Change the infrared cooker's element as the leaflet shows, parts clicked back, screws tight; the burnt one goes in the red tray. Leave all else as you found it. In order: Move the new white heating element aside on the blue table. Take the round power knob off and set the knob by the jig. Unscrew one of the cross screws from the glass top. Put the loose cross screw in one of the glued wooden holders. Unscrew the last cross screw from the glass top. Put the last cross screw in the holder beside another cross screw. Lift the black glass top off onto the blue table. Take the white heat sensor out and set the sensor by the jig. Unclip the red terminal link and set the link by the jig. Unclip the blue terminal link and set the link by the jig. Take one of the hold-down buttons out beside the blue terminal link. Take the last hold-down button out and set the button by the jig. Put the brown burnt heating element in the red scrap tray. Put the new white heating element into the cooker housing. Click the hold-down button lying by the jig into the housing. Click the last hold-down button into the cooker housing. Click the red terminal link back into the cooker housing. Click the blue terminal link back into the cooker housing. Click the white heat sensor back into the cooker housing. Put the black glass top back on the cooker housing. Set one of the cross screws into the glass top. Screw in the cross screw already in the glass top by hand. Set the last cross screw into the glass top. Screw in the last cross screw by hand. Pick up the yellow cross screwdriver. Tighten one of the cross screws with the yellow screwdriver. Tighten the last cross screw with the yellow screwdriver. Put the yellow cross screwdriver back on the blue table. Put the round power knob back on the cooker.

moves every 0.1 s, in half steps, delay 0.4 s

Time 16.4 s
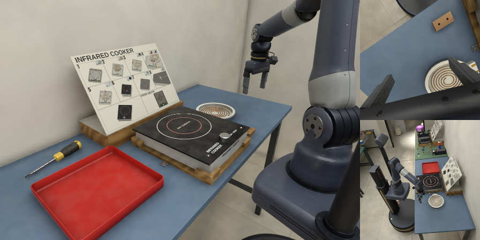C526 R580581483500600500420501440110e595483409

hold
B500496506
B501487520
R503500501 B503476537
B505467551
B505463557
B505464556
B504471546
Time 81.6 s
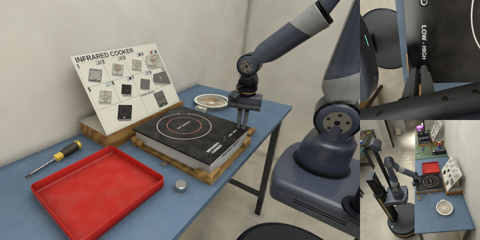C526 R555599432500600500404500529007e605479402

R500500500498382501500
R500500500500384500500
R500500500500382500500
R500500500500380500500
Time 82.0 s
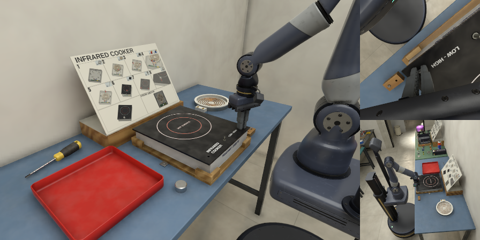C526 R555599432500600500418500443007e605479402

R500500500499382503500
R500500500498382501500
R500500500500380500500
R502500499500380500500
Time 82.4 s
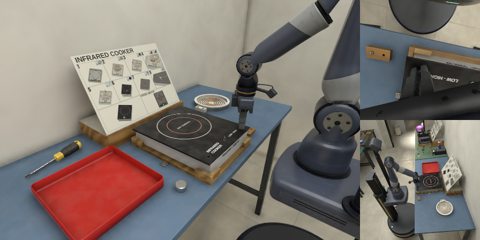C526 R555599432501600500493500400007e605479402

R502500499499382503500
R502500499498382501500
R502500499500380500500
R502500499500382500500
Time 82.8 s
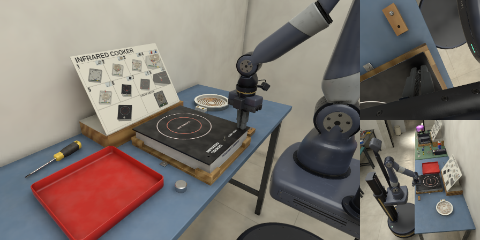C526 R555599432501600500574500433007e605479402

R502500499498384501500
R502500499498390501510
R502500499500430500508
hold
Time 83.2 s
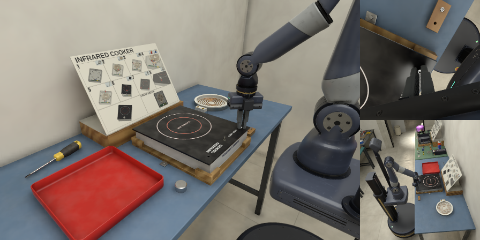C526 R555599432500600500599500515007e605479402

hold
R501500502498508501500
R501500502500550500500
R500500500500594500500
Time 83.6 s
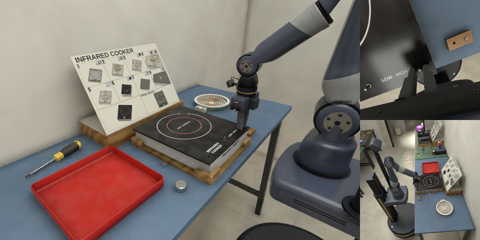C526 R555599432500600501570499572015e605479402

R500500500500614500500
R500498500500620500500
R500498500500618500500
R503500501500618500500
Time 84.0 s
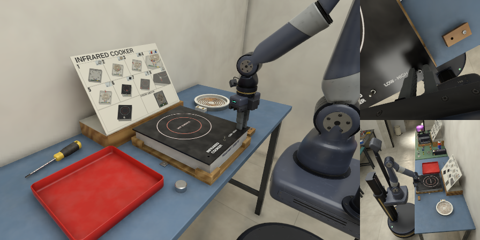C526 R555599432500600500586500552015e605479402

R503500501499618498500
R500500500499618498500
R500500500502620499500
R501500502502620499500
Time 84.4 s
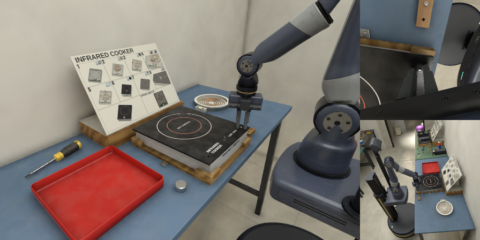C526 R555599432500600500594500466015e605479402

R500498500500618500500
R500500500500618500500
R502500499500618500500
R503500501500618500500
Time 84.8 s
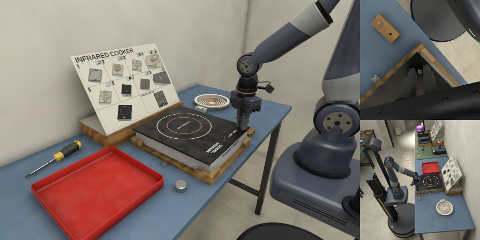C526 R555599432500600501531500405015e605479402

R501498502500620500500
R500500500500618500500
R500500500500618500500
R500500500500620500500
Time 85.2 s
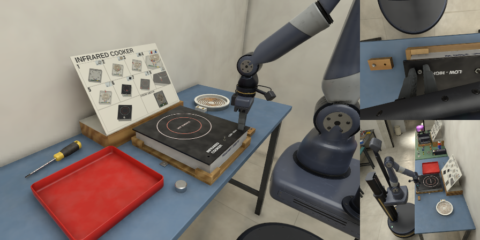C526 R555599432500600500446500416015e605479402

R500500500500618500500
R502500499500616500500
R503498501500618500500
R501498502500620500500
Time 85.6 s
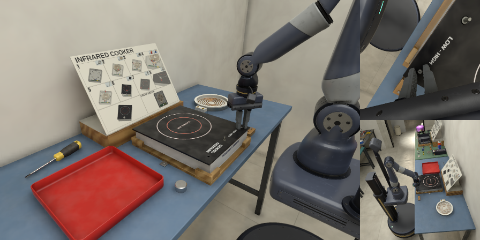C526 R555599432500600500400500491015e605479402

R500500500500620500500
R500500500500620500500
R503500501500620500500
R501500502500610500485
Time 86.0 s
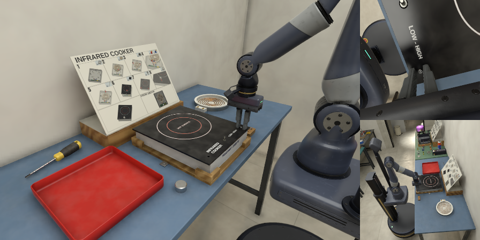C526 R555599432500600500430500571015e605479402

R500500500500568500500
R500498500500524500500
hold
R502498499500500500500
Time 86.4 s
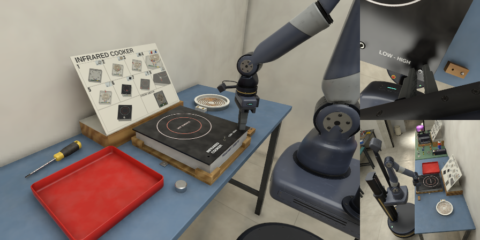C526 R555599432500600500512500599015e605479402

hold
hold
R502498499500450500500
R502498499500400500500
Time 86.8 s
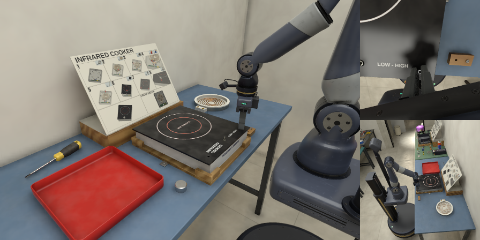C526 R555599432500600500531500595008e605479402

R502498499500382500500
R502498499500382500500
R502498499498382501500
R502498499498382501500
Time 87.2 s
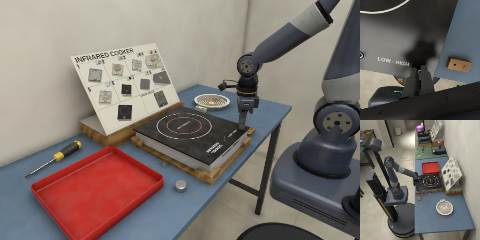C526 R555599432500600500506500600008e605479402

R502498499500382500500
R502498499500382500500
R502498499500382500500
R502498499498382501500
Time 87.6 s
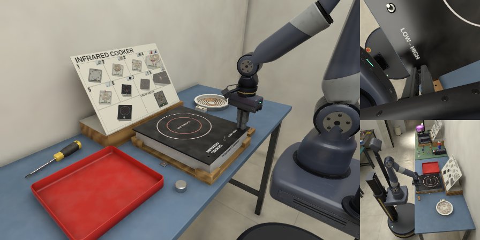C526 R555599432500600500426500567008e605479402

R502498499498380501500
R502498499500382500500
R502498499500382500500
R502498499500382500500
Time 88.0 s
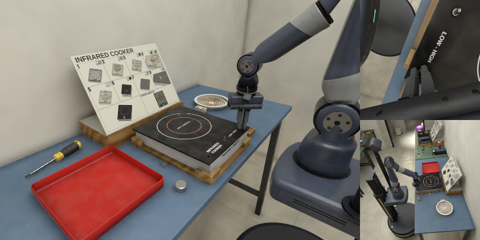C526 R555599432500600500401500484008e605479402

R502498499500382500500
R502498499500382500500
R502498499500382500500
R502498499500380500500
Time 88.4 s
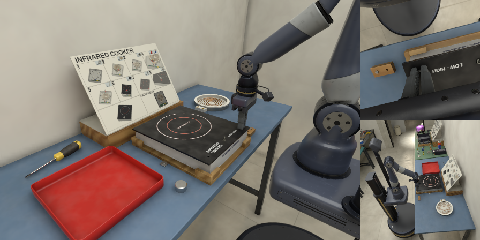C526 R555599432500600500450500413008e605479402

R502498499500380500500
R502498499500382500500
R502498499500382500500
R502498499500382500500
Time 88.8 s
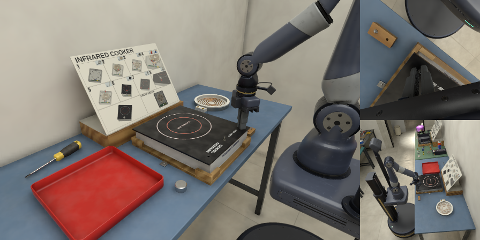C526 R555599432500600500537500407008e605479402

R502498499498382501500
R502498499498382501500
R502498499500382500500
R502498499500388500510
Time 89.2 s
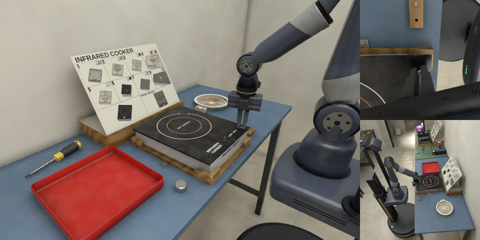C526 R555599432500600500596500471008e605479402

R502498499500430500507
hold
hold
R501500502498508501500
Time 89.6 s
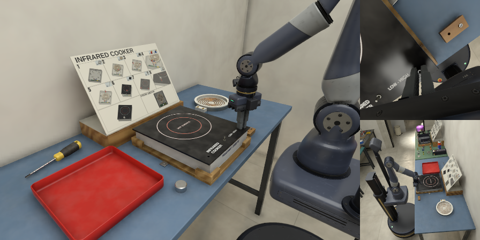C526 R555599432500600500583500556009e605479402

R501500502500550500500
R500500500500596500500
R500500500500614500500
R501500502500618500500
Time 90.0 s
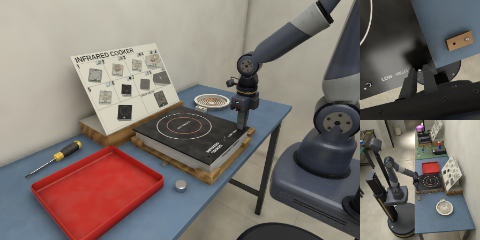C526 R555599432500600500570500571015e605479402

R501500502500618500500
R502500499499618498500
R502498499499618498500
R500498500502618499500
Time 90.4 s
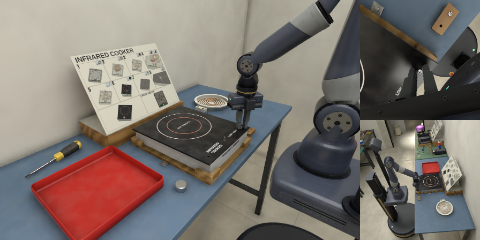C526 R555599432500600500600500510015e605479402

R500500500502620499500
R500500500500618500500
R501500502500618500500
R501500502500620500500
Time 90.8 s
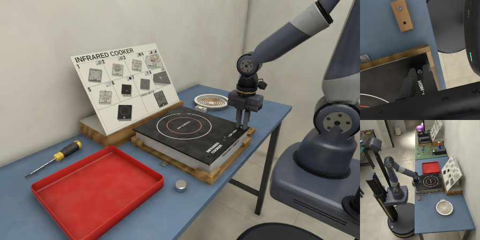C526 R555599432500600500570500428015e605479402

R502500499500620500500
R502498499500618500500
R500498500500618500500
R500500500500618500500
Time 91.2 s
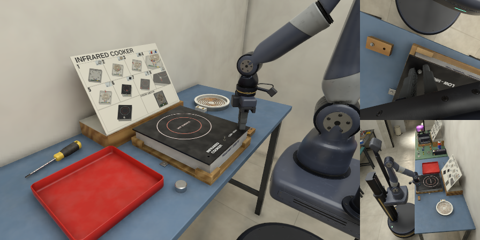C526 R555599432500600500488500401015e605479402

R500500500500618500500
R501500502500618500500
R501500502500620500500
R502500499500618500500
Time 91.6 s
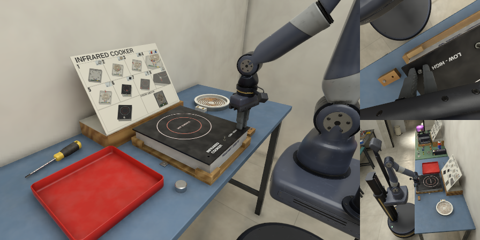C526 R555599432500600500415500448015e605479402

R502500499500618500500
R500498500500618500500
R501498502500618500500
R501500502500618500500
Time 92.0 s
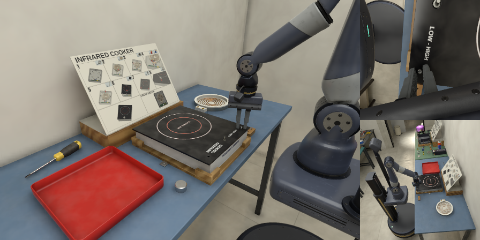C526 R555599432500600500406500534015e605479402

R500500500500618500500
R502500499500612500485
R503500501500570500500
hold
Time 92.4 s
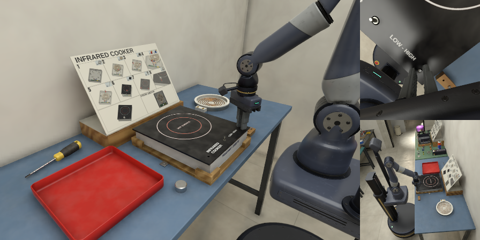C526 R555599432500600500468500595015e605479402

hold
hold
hold
hold
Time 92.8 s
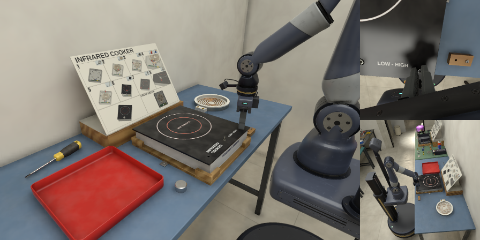C526 R555599432500600500531500595008e605479402

R500500500
hold
R498500501
hold
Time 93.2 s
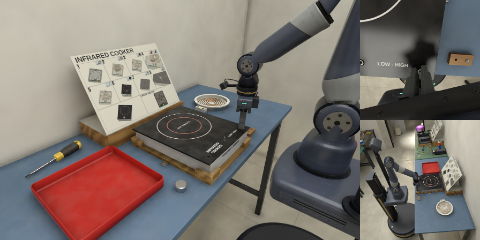C526 R555599432500600500531500595008e605479402

hold
R498500501500452500500
R498500501500402500500
R498500501501382502500
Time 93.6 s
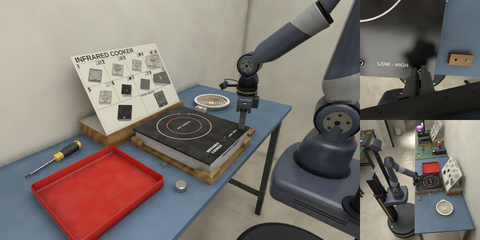C526 R555599432500600500531500595008e605479402

R498500501499380503500
R498500501498380501500
R500500500498380501500
R500500500499380503500
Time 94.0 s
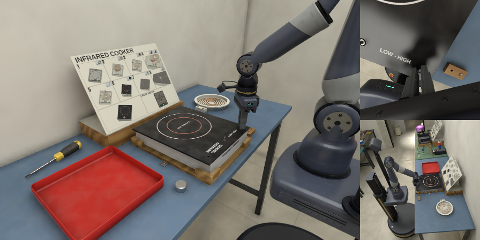C526 R555599432501600500485500599008e605479402

R499500498499380503500
R499500498500382500500
R499500498500382500500
R500500500498382501500
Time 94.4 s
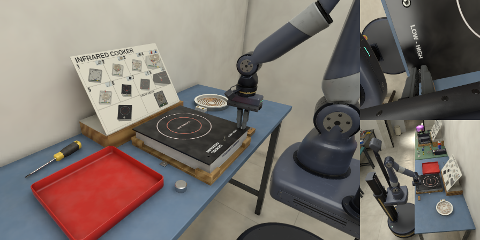C526 R555599432500600500413500550008e605479402

R500500500498382501500
R500500500498382501500
R500500500501382502500
R502500499501380502500
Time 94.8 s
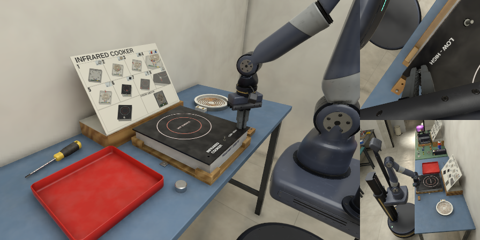C526 R555599432500600500407500463008e605479402

R502500499500382500500
R502500499500382500500
R502500499498382501500
R500500500500382500500
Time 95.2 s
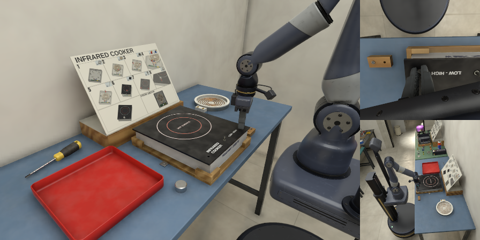C526 R555599432500600500471500404008e605479402

R500500500500382500500
R501500502500380500500
R501500502500382500500
R501500502500382500500
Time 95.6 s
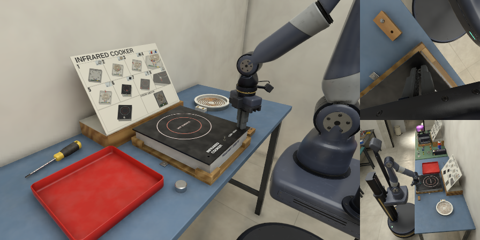C526 R555599432500600500556500417008e605479402

R501500502498380501500
R501500502499382503500
R501500502501390502510
R500500500501430502507
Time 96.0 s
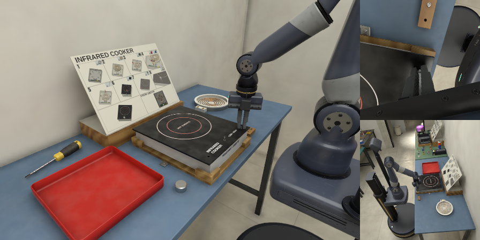C526 R555599432501600500600499493008e605479402

R500500500
R501500502500496500500
R501500502500506500500
R500500500500546500500
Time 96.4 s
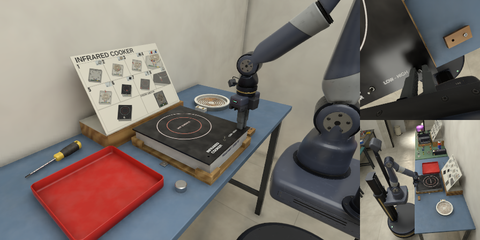C526 R555599432500600500573500569016e605479402

R502500499500586500500
R502500499500602500500
R500498500500606500500
R500498500499606498500
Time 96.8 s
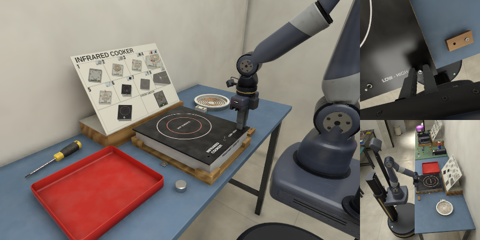C526 R555599432500600500574500567015e605479402

R501500502499606498500
R501500502500606500500
R500500500500606500500
R502500499500606500500
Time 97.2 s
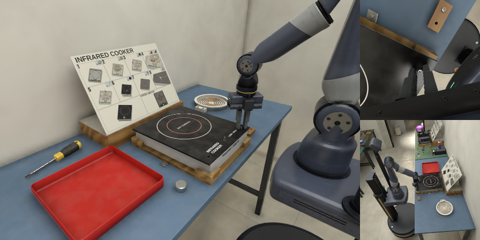C526 R555599432500600500600500497015e605479402

R503500501502606499500
R501498502499604498500
R500500500499606498500
R500500500500606500500
